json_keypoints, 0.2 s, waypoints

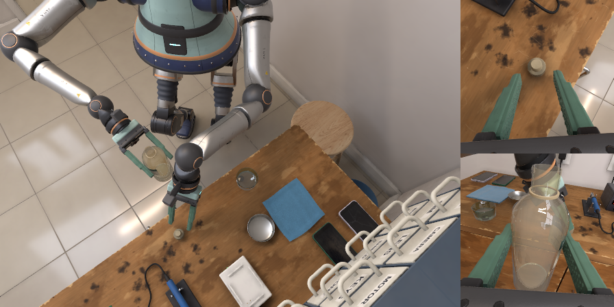R 532 32 117, 54 80 -26, 83 -56 0, 62. L 672 111 47, 56 -10 -82, -18 -98 0, 44. Camera 790 259 864, -39 -4 -92, -14 99 1
{"right": {"points": [468.0, -64.1, 148.2, 498.4, 54.9, 116.7, 566.3, 9.5, 116.7]}, "left": {"points": [604.9, 122.4, 146.2, 666.2, 78.9, 47.3, 677.8, 142.1, 47.5]}}

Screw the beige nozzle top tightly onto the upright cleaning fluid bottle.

{"right": {"points": [468.0, -64.1, 148.3, 503.3, 51.7, 116.9, 561.5, 12.8, 116.9]}, "left": {"points": [618.1, 122.9, 129.6, 679.7, 79.5, 30.9, 691.2, 142.1, 31.1]}}
